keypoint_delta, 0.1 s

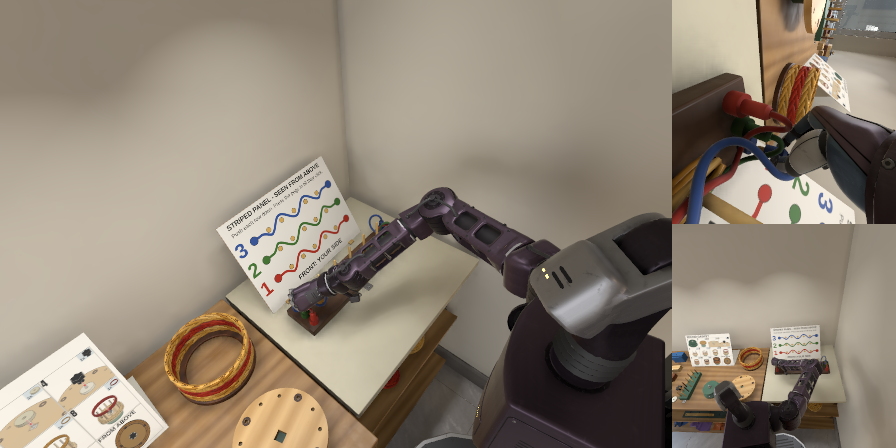R -179 825 593, -59 59 56, -67 4 -75, 5, tips 13 26 105, 13 49 107, 5 38 52, -8 36 47, -18 35 43. Base. Camera 908, -5 68 73, 100 8 0

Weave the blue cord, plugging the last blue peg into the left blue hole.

R500507500497501497503500505t500512497i502487496m500500500r500500500l501499501 B500500500
